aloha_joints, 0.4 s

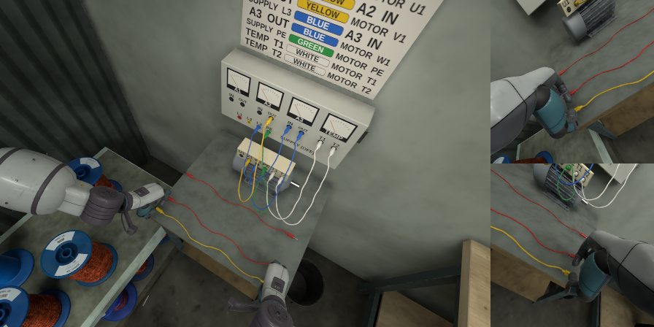R joints 78 65 -100 137 13 -71 90, 474 -200 25, 0 0 -100, 100 1 0, 7, tips 24 39 133, 26 78 135, 9 54 93. L joints 99 71 -122 133 14 -56 89, 492 267 25, 0 0 -100, -100 7 0, 7, tips 24 -39 133, 26 -78 135, 8 -54 93. Torso joints 504. Base. Camera 336 -116 879, 49 20 -85, 49 -87 8
[1.733, 1.241, -2.129, 2.329, 0.249, -0.972, 1.555, 0.06, 0.024, -0.039, 0.133, 0.026, -0.078, 0.135, 0.008, -0.054, 0.093, 1.362, 1.128, -1.750, 2.386, 0.221, -1.238, 1.569, 0.06, 0.024, 0.039, 0.133, 0.026, 0.078, 0.135, 0.009, 0.054, 0.093, 0.504, 0.000, 0.000, 0.000]

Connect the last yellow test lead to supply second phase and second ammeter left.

[1.686, 1.200, -2.143, 2.292, 0.177, -0.974, 1.624, 0.06, 0.024, -0.039, 0.133, 0.026, -0.079, 0.135, 0.008, -0.054, 0.093, 1.318, 1.099, -1.758, 2.344, 0.170, -1.223, 1.591, 0.06, 0.024, 0.039, 0.133, 0.026, 0.078, 0.135, 0.009, 0.054, 0.093, 0.505, 0.000, 0.000, 0.000]
